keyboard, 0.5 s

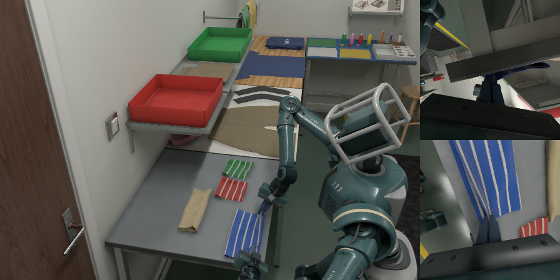R 184 1065 1218, -44 90 4, -87 -43 25, 2. L 127 1073 1012, 15 29 95, -86 -44 27, 2. Base. Camera 1095, -1 51 86, 100 3 0

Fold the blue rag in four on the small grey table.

R> d1 f1 x2 L> f1 x2
